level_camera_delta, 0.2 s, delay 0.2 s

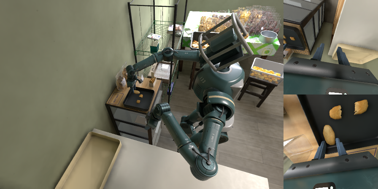R -144 956 919, 0 100 -1, -33 -1 -94, 33. L -28 826 499, -39 91 14, -34 0 -94, 42. Base. Camera 1874, -6 74 67, 100 8 0

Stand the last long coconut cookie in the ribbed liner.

R483508505501499499488 L500500500 B500500500
